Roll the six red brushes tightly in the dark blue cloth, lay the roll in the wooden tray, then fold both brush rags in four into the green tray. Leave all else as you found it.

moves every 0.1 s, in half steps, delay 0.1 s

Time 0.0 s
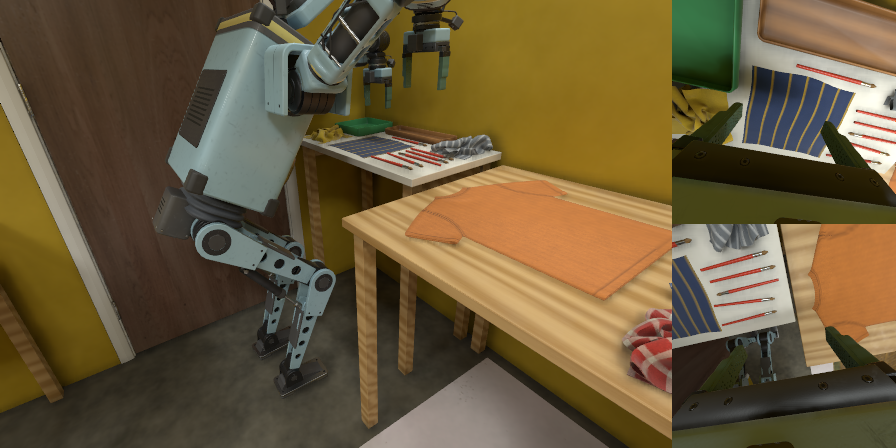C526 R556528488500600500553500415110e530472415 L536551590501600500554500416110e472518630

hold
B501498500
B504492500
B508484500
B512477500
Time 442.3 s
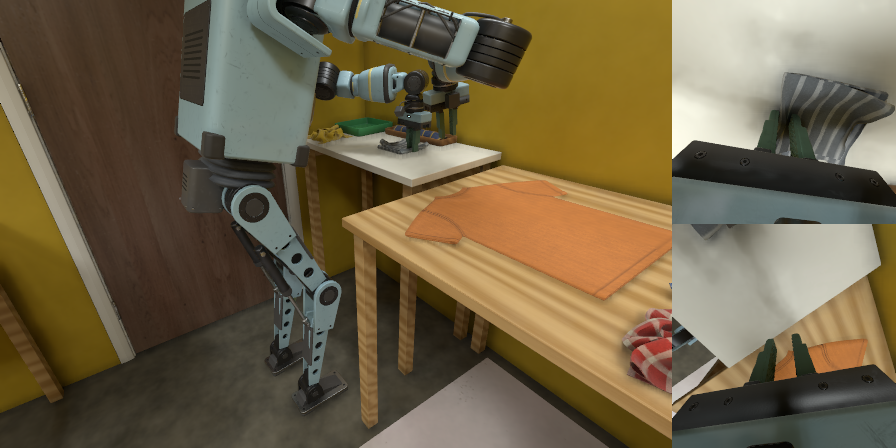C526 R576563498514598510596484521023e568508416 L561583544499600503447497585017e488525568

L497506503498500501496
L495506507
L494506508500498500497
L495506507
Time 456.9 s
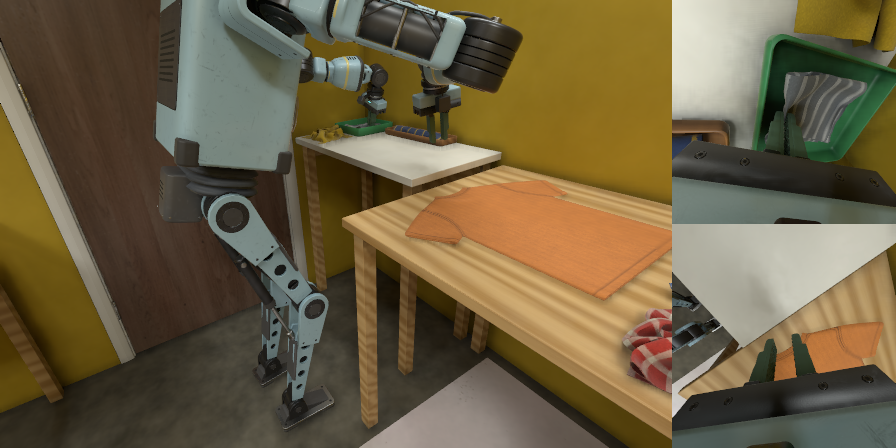C526 R567563486514598510596484521023e559508404 L532578630489595530449469580004e467512587

hold
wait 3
L500508500498500501500
L502514499497500503500
hold
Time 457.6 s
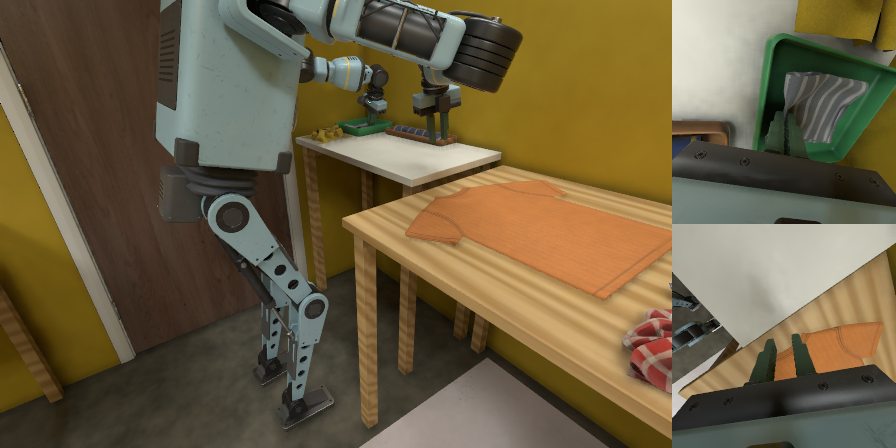C526 R567563486514598510596484521023e559508403 L532579630488595529449469580004e468512586

L500502500
hold
hold
hold
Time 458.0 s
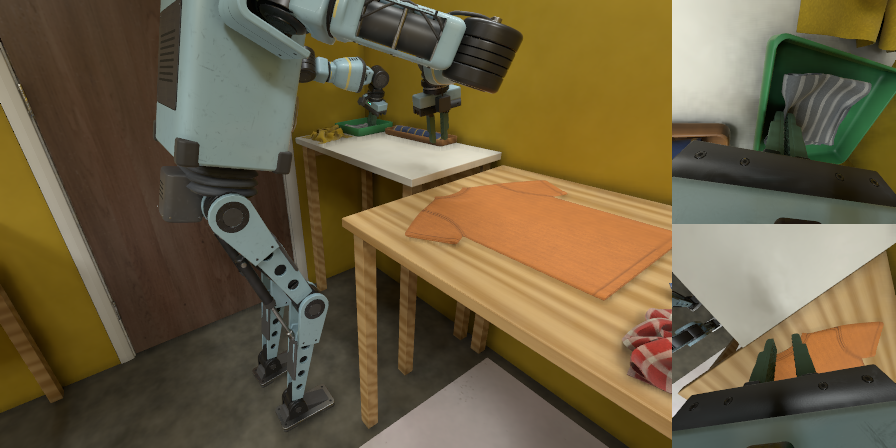C526 R567563486514598510596484521023e559508403 L532579630488595529449469580004e469512585

L500500500500500500511
hold
hold
hold
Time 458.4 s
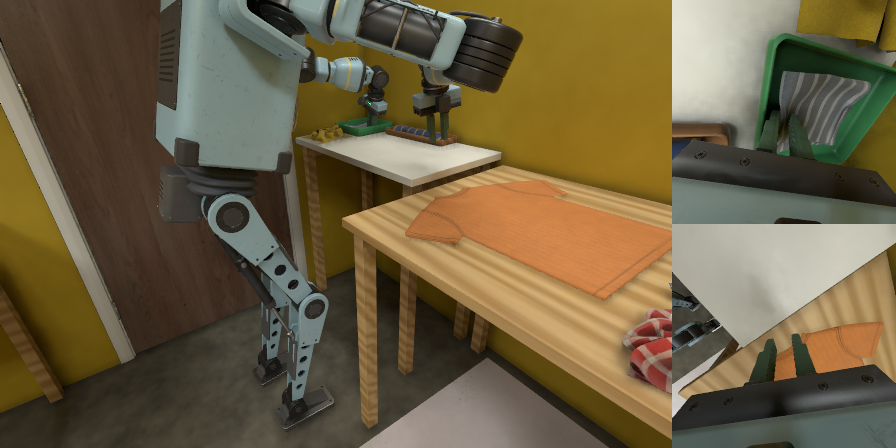C526 R567563486514598510596484521023e559508403 L532579630488595529449469580015e469512585

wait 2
L502490499497500497500
L502480496493500495500
L499470493491500492500
L497464490488498489504
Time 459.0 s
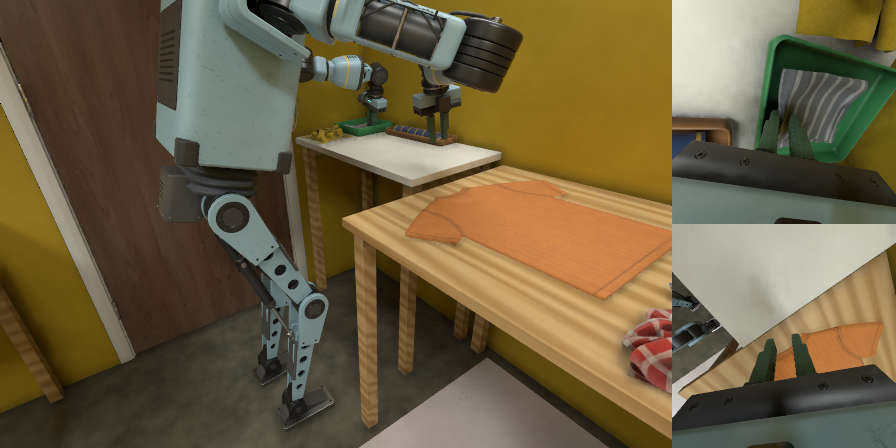C526 R567563486514598510596484521023e559508403 L532576629491596526448473581015e467511587

L485466489487492487500
L476470487486486486500
L470474483487482487500
L467478483487482487504
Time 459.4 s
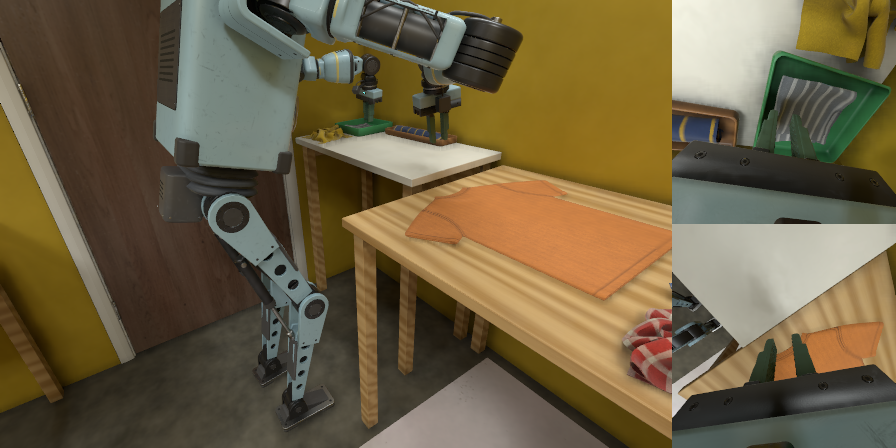C526 R567563486514598510596484521023e559508403 L529569626499599516440487579019e457513594

L473484486489486491500
L481488490492492494500
L491494495495496497500
L497498500
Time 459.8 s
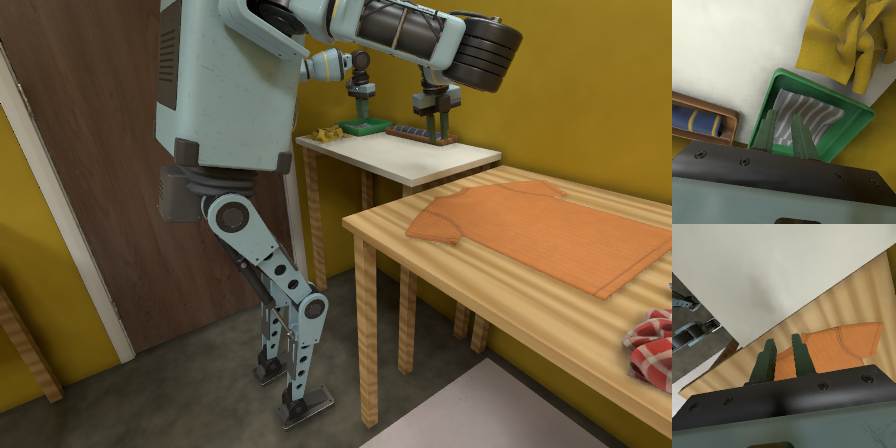C526 R567563486514598510596484521023e559508403 L523566624505599509433497574023e446516599

hold
hold
hold
Le502510493
Le506522485
